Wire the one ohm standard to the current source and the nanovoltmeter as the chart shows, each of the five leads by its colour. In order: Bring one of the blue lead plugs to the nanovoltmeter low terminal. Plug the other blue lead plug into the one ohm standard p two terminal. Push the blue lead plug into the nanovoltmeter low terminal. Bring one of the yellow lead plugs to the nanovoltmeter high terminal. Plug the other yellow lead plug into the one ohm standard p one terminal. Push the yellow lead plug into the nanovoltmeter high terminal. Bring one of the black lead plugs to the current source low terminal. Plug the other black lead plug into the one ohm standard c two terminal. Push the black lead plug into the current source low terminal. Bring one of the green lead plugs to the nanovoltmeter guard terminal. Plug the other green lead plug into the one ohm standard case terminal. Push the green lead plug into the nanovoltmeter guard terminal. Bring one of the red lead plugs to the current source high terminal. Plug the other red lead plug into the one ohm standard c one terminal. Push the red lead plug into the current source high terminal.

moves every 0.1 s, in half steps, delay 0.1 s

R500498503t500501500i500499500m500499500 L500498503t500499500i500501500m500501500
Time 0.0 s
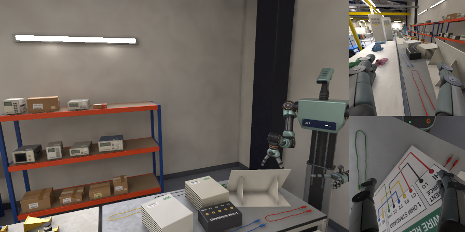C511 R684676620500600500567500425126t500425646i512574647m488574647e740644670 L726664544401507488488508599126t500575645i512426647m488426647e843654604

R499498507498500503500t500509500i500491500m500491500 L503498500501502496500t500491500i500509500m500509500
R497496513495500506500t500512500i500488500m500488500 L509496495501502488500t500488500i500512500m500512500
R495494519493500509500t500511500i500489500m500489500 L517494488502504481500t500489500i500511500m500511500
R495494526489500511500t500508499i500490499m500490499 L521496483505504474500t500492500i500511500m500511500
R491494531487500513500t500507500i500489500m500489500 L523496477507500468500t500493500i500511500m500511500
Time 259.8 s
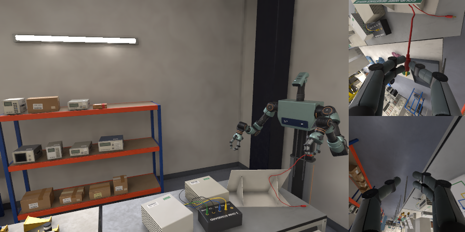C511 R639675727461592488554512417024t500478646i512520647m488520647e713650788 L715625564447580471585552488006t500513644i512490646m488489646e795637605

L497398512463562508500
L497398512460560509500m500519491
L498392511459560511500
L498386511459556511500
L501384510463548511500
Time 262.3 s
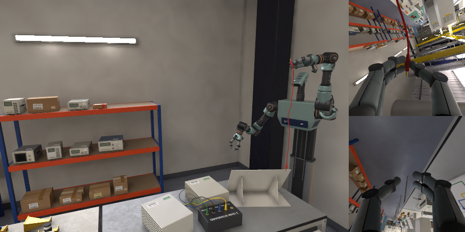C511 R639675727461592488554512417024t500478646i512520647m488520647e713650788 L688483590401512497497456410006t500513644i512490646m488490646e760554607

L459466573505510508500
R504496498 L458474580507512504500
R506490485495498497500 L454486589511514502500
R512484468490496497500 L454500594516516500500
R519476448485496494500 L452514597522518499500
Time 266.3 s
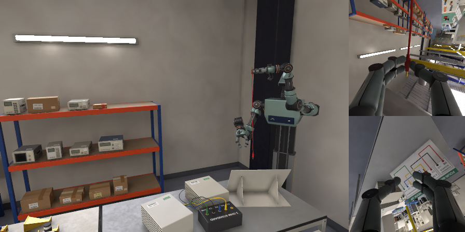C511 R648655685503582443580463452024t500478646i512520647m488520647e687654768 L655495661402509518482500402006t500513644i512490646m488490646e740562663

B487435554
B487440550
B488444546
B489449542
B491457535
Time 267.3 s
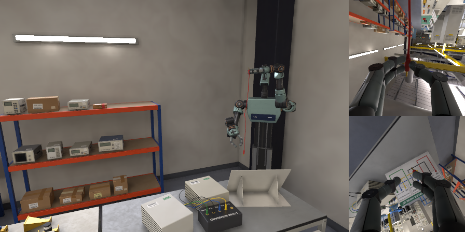C511 R639655690518582446589463475024t500478646i512520647m488520647e654654781 L652495669401509492508500400006t500513644i512490646m488490646e734563695

B505490505
B508483508
B511477511
B514471514
B517466516
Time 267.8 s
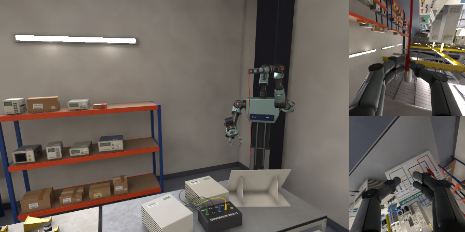C511 R635654687519582447590464477024t500478646i512520647m488520647e646654779 L648495665401509489511500401006t500513644i512490646m488490646e729562695

B519460519
B522456522
B524452524
B526448525
B528444527
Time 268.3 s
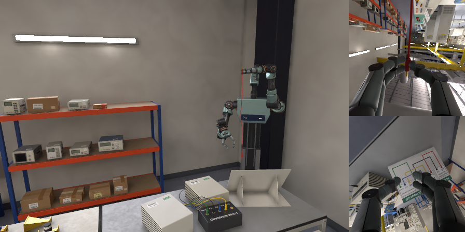C511 R617654678524582448592464484024t500478646i512520647m488520647e623654771 L633495658402509481519500402006t500513644i512490646m488490646e712562694

B530442529
B531439531
B532436532
B533435532
B534435532
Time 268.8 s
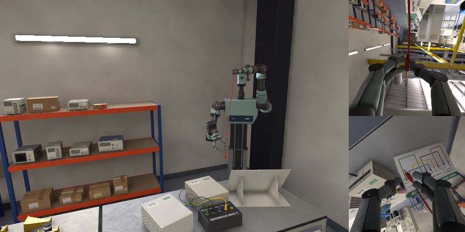C511 R594655663530582451593463495024t500478646i512520647m488520647e591654757 L612495645405509470530500405006t500513644i512490646m488490646e688562690

B533435532
B532436532
B532436532
B532438530
B531439530
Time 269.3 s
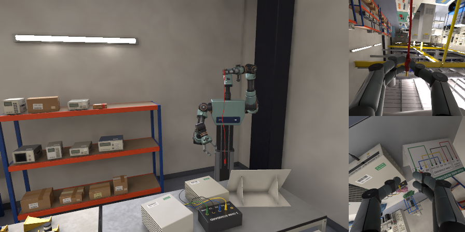C511 R572655644535582455593463506024t500478646i512520647m488520647e557654737 L591495628409509459541500409006t500513644i512490646m488490646e662562682

B529442529
B527446526
B526448525
B524453523
B521458521
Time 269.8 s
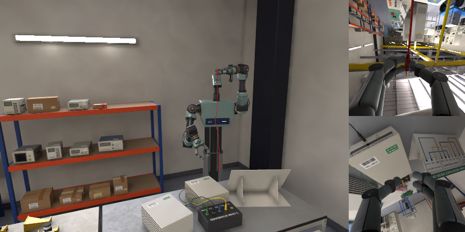C511 R554655626540582459592463515024t500478646i512520647m488520647e530654716 L575495612414509450550500414006t500513644i512490646m488490646e640562673

B518463519
B515469516
B513474513
B510480510
B507486507
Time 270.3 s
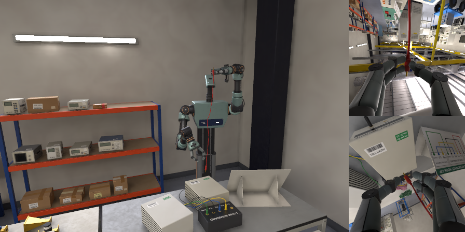C511 R546655615542582462591463521024t500478646i512520647m488520647e515654702 L567495602417509445556500417006t500513644i512490646m488490646e627563665

B504492504
hold
hold
hold
hold
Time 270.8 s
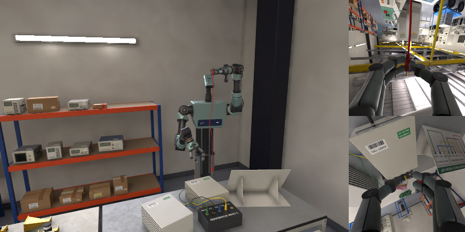C511 R545655613543582462590463522024t500478646i512520647m488520647e511654699 L567495600418509444556500417006t500513644i512490646m488490646e624563664

hold
hold
hold
L502500502500502500500
R506498502 L500512496498510500500
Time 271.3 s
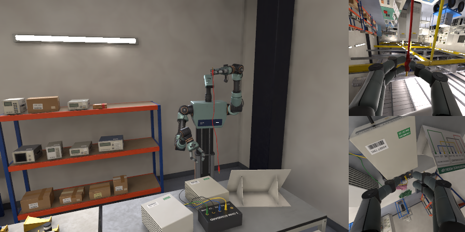C511 R544655613543582462590463522024t500478646i512520647m488520647e511654699 L566495600418509444556500417006t500513644i512490646m488490646e624562664

R508500500 L494526490496518498500
R508504496498500500500 L486534488498524500500
R508508494 L482534494500524502500
R506510496 L486538500502518502500
R504512500 L494540506502512500500
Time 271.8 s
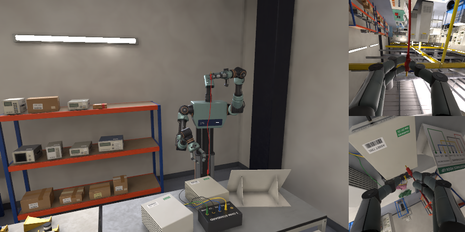C511 R546656611543582461590463522024t500478646i512520647m488520647e513654699 L562503597409508459541499409006t500513644i512490646m488490646e625565663

R504512504 L498526508
R504512504 L500510506500504500500
R502514504 L496514496498510498500
R502514504 L492526486496518498500
R500514502 L486532488498524500500
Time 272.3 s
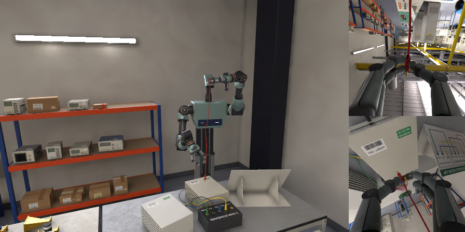C511 R547660611543582461590463522024t500478646i512520647m488520647e514655701 L561510597406509467533499405006t500513644i512490646m488490646e625569662

R500514500 L482534494502524502500
R500510502 L486538502502518502500
R502506504 L492540508500512502500
R502502504 L498526508500506500500
L502508506
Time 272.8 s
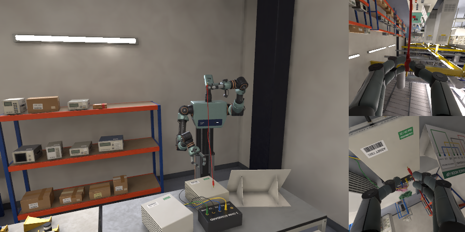C511 R547664611543582461590463522024t500478646i512520647m488520647e514656702 L557521595402508484517500401006t500513644i512490646m488490646e626570662

hold
hold
hold
hold
hold
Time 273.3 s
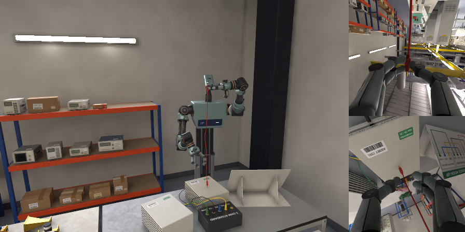C511 R547664611543582461590463522024t500478646i512520647m488520647e514656702 L557521595402509484516500401006t500513644i512490646m488490646e626571662

hold
hold
hold
hold
hold
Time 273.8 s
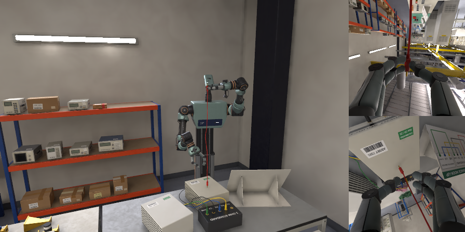C511 R547664611543582461590463522024t500478646i512520647m488520647e514656702 L557521595402509484516500401006t500513644i512490646m488490646e626571662

hold
hold
hold
L502504506
L502510506
